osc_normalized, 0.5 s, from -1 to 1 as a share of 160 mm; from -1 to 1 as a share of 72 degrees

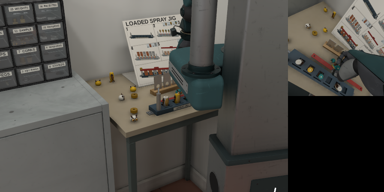R 407 61 110, -45 -12 -89, 87 19 -46, 9, tips 17 47 120, 23 71 99, 4 72 105. Base. Camera -708 412 551, 90 -15 -42, -17 -98 -2

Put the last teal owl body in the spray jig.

[-0.209, -0.295, -0.277, -0.065, -0.025, 0.321, 1.00, 0.000, 0.000, 0.000, 0.000, 0.000, 0.000, 0.000, 0.000, 0.000, 0.000, 0.000, 0.000]
